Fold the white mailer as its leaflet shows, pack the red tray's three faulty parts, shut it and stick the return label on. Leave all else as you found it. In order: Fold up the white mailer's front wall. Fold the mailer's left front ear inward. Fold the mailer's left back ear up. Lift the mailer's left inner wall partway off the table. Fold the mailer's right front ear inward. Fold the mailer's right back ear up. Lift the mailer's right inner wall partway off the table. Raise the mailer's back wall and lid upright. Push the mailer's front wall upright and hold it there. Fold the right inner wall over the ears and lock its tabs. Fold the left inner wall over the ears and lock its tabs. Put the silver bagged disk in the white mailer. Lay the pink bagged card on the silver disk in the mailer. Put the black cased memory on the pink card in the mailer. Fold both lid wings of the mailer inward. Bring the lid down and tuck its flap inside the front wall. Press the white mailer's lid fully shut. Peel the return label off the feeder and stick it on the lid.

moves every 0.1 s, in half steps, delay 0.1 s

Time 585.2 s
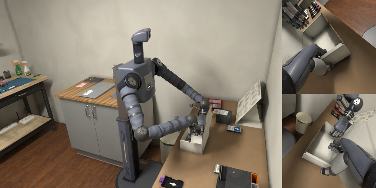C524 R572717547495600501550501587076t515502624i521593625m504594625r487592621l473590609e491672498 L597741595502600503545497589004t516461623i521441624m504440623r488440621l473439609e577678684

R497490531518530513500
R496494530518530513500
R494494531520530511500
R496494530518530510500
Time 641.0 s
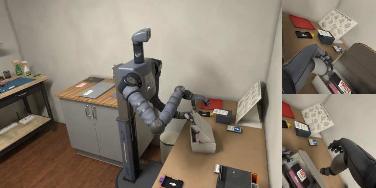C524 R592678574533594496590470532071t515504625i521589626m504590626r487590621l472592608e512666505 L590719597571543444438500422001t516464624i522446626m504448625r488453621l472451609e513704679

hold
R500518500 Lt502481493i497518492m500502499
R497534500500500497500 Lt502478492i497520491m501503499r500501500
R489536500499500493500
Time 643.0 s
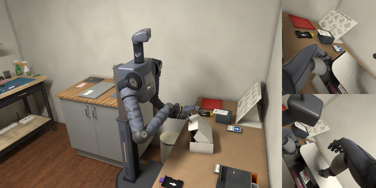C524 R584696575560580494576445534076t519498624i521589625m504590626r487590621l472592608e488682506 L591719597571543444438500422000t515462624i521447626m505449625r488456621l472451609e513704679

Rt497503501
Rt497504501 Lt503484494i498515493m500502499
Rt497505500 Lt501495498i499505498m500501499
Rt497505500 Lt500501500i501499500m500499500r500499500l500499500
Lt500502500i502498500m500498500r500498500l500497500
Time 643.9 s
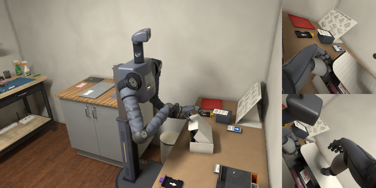C524 R584696575560580494577445534070t514505624i521589625m504590626r487590621l472592608e488682506 L590719597570543443437500422009t515467624i521442626m505443625r488451620l473446609e513704679

Li500495499r500489501l500492500
Rt500501500 Li500499500r500495500l500496500
L500500500t500504500i500497500m499496500r500494500l500494500
L496500504t500512500i500489500m499488500r500487500l500489500
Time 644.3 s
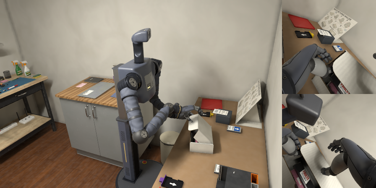C524 R584696575560580494577445534069t514505624i521589625m504590626r487590621l472592608e488682506 L590719597570543443437500422018t515470624i521436625m505436625r487437621l473435609e513704679

Rt501500500 L487498510t500513500i500488500m500487500r500487500l500488500
L475496514503504503500m500491500r500490500l500491500
L469492517507508507500t500502500i500499500m500499500r500498500l500498500
Rt501500500 L482484524511514511500t500507500i500493500m500493500r500493500l500492500
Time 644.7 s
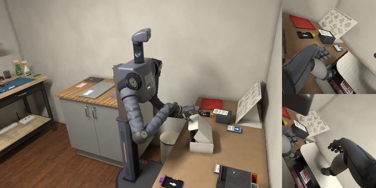C524 R584696575560580494577445534069t514505624i521589625m504590626r487590621l472592608e488682506 L586718600568545442435500424043t515482624i521424625m504424625r487423621l473422609e511703682

L501476530516520516500t500515500i500485500m500485500r500485500l500488499e521488549
Rt502499500 L520470534521524518500t500522500i500477500m500480501r501484500l500482496e542486551
L530468533523526517500t500521500i500479500m500478500r500476500l500484494e552484547
R503502500 L533470527523528514500t500516498m500483499l500488495e559482542
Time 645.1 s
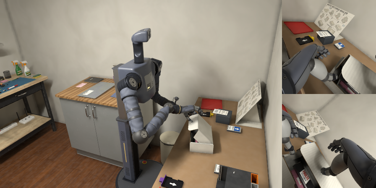C524 R584696575560580494576445534069t514505624i521589625m504590626r487590621l472592608e488682506 L586714605555558440426501433070t515496625i521409626m504410626r487411622l472410608e515700691

L531472523524528513500t500509498i500495499m500490499e564480538
L528476517524528510500i500497499e566478532
L528482511524530507500l500498499e568476531
L528484506523530503500t500501500e566474527
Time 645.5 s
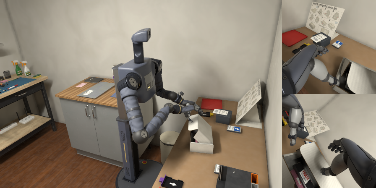C524 R584696575560580494576445534070t515505624i521589625m504590626r487590621l472592608e488682506 L593708611535574443412505453096t515512623i521396624m504394625r487393622l472398603e528696700

L527486501521530501500
Rt502499501 L527490499523532500500
L527492496523532500500
L527494493521532499500
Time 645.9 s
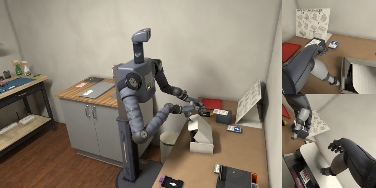C524 R584696575560580494576445534070t515504625i521589625m504590626r487590621l472592608e488682506 L598706611521584450403510476096t515512623i521395624m504394625r487393622l472396602e542690705

L525494492521532496500
L524494490521532496500
L524496490521532496500
L523498489520532494500
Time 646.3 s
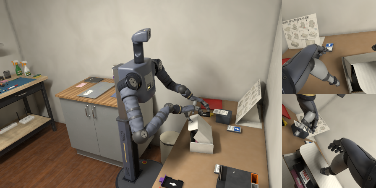C524 R584696575560580494576445534071t515504625i521589625m504590626r487590621l472592608e488682506 L603705609513591460401515502096t515512623i521395624m504394625r487393622l472396602e554684707

Rt501500499 L523496489518532496500
L524496487518532496500
L524498487520532494500
Rt501501500 L523498486520532494500
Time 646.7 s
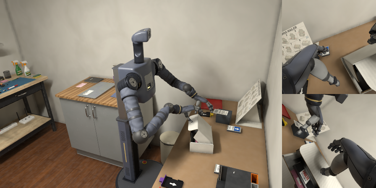C524 R584696575560580494576445534071t515504624i521589625m504590626r487590621l472592608e488682506 L608705607508596472405516528096t515512623i521395624m504394625r487393622l472396602e563678706

L521498484518532496500
L523500483518534496500
L523502480518534496500e538474484
L521502479516534496500
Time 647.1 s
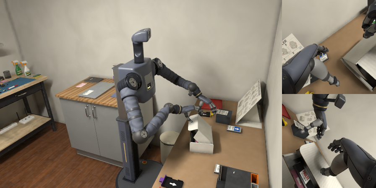C524 R584696575560580494576445534071t515504624i521589625m504590626r487590621l472592608e488682506 L613705604506599484416513553096t515512623i521395624m504394625r487393622l472396602e570673704

L521502479514534497500
L520506475514534497500
L518508470514536497500
L518510465510538499500
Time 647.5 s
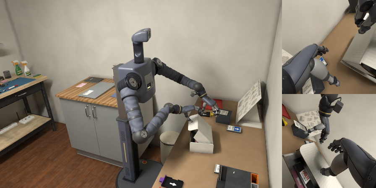C524 R584696575560580494576445534071t515504624i521589625m504590626r487590621l472592608e488682506 L616706600506600493431509572096t515512623i521395624m504394625r487393622l472396602e578669699

Rt501501501 L518512462507538499500
L516518456506538500500
Rt501502501 L516520450503538503500
L516520448501538504500
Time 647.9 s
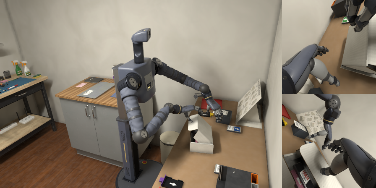C524 R584696575560580494576445534070t515504625i521589625m504590626r487590621l472592608e488682506 L620709590505600499458503591096t515512623i521395624m504394625r487393622l472396602e583667690

L516522448500538503500
Rt501501500 L516522448501538501500
L516522448501538501500
Rt501501499 L516522448501538504500
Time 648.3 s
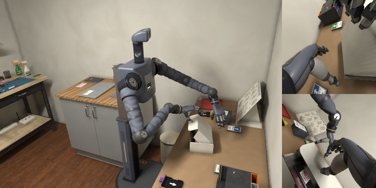C524 R584696575560580494577445534070t515504625i521589625m504590626r487590621l472592608e488682506 L623714580502600499482501598096t515512623i521395624m504394625r487393622l472396602e588666677

L514522452501536504500
L508512469501522501500
hold
hold
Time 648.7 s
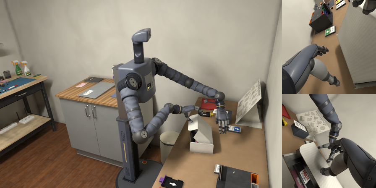C524 R584696575560580494577445534070t516504624i521589625m504590626r487590621l472592608e488682506 L626717570499600500505500600096t515512623i521395624m504394625r487393622l472396602e590665662

hold
L501502501
hold
R499498501499504499500t501501501 L496514496500504500500
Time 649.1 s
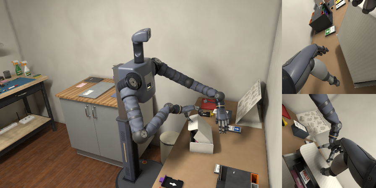C524 R584696575560580494576445534070t515505624i521589625m504590626r487590621l472592608e488682506 L626718571499600500505500600096t515512623i521395624m504394625r487393622l472396602e590665662

R494490506499512499500 L487534493500510500500
R492488508501516499500 L480550489500512500500
R492492508501516499500 L480552486499514499500
R493502507500514500500t501499500 L479546490499512499500
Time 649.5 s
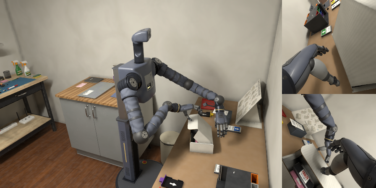C524 R583694576560579488579445527068t515506625i521589625m504590626r487590621l472592608e488685510 L623725569499600500512500599096t515512623i521395624m504394625r487393622l472396602e588668659

R499512501 L475534494500510500500
R501516499t501498500 L473522499
Rt500497500 L473512501
L480506506
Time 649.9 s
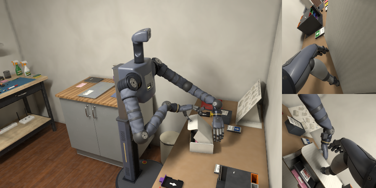C524 R582696576559580486580445524068t515506625i521589625m504590626r487590621l472592608e488688513 L617732568499600500518500598096t515512623i521395624m504394625r487393622l472396602e586671657

Rt500496500
Rt500497499
L497500500i501500500
hold
R499508501500500497500 Lt502500500
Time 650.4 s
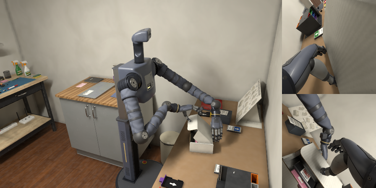C524 R582696576559580486580445524070t516504624i521589625m504590626r487590621l472592608e488688513 L616732568500600500518500598096t514512623i520394624m504394625r487393622l472396602e585672659

R496524501499500493500t499498500
R496538501 Li502500500
R501542499499500496500t499499500e483506503
R508540497
